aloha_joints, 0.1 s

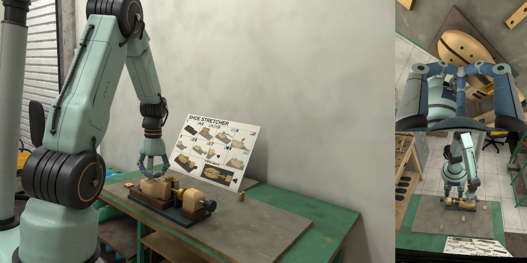R joints -26 12 121 -5 41 109, 349 169 102, 0 -1 -100, 19 -98 1, 14, tips 0 -16 132, 13 8 132, -12 7 132. Torso joints 283. Base. Camera -269 -555 465, 75 64 -20, 66 -75 5
[-0.448, 0.211, 2.105, -0.093, 0.716, 1.899, 0.10, 0.000, -0.016, 0.132, 0.013, 0.008, 0.132, -0.012, 0.007, 0.132, 0.283, 0.000, 0.000, 0.000]

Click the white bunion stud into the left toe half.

[-0.451, 0.214, 2.108, -0.098, 0.711, 1.908, 0.00, 0.000, -0.013, 0.131, 0.009, 0.006, 0.130, -0.009, 0.006, 0.131, 0.283, 0.000, 0.000, 0.000]
